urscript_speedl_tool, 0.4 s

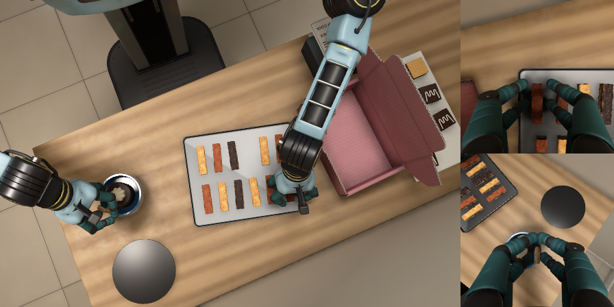R -252 932 0, 38 90 -23, -51 0 -86, 0, tips 19 -6 131, 19 7 131, -19 11 131, -19 -12 131. L 151 1034 43, 5 94 -33, -99 0 -14, 27, tips 19 21 131, 19 -22 131, -19 -22 131, -19 22 131. Base. Camera 1060, 1 99 13, 100 -1 0

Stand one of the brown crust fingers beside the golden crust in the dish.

speedl(in_tool([-0.018, -0.003, 0.036, 0.00, 0.00, 0.00]), a=5) # right
rq_move(255) # right
set_thumb([0.000, 0.000, 0.000]) # right
set_index([0.000, 0.000, 0.000]) # right
set_middle([0.000, 0.000, 0.000]) # right
set_ring([0.000, 0.000, 0.000]) # right
speedl(in_tool([0.000, 0.000, 0.000, 0.00, 0.00, 0.00]), a=5) # left
rq_move(217) # left
set_thumb([0.000, -0.014, -0.003]) # left
set_index([0.000, 0.015, -0.003]) # left
set_middle([0.000, 0.015, -0.003]) # left
set_ring([0.000, -0.015, -0.003]) # left
set_base([0.000, 0.000, 0.000])
